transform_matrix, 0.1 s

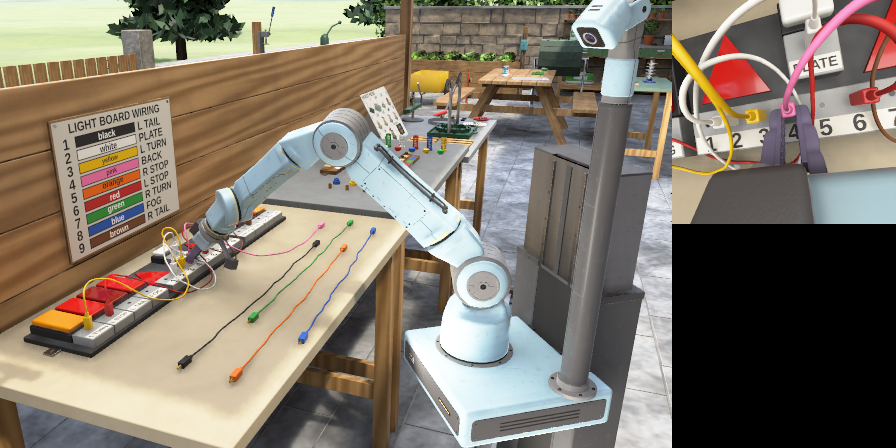R 646 -359 896, 54 -38 -75, -57 -82 1, 12. Base. Camera 631 1047 1460, -23 -91 -33, -97 24 0
matrix: 0.619 -0.573 0.536 0.646 -0.426 -0.819 -0.385 -0.359 0.660 0.010 -0.751 0.896; gripper: 0.012
base: 0.000 0.000 0.000

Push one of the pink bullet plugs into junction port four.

matrix: 0.625 -0.573 0.530 0.646 -0.426 -0.819 -0.384 -0.359 0.654 0.015 -0.756 0.896; gripper: 0.027
